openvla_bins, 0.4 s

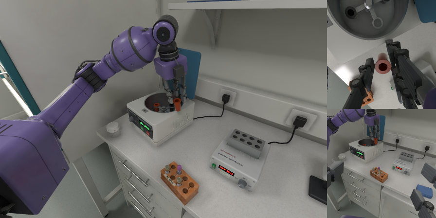R -25 161 46, 21 -31 93, 96 26 -13, 128. L 46 -50 614, 16 74 66, 86 -43 27, 29. Camera 541, -2 -83 -56

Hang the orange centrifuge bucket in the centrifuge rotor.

128 128 128 128 128 128 255 109 112 185 120 99 103 49
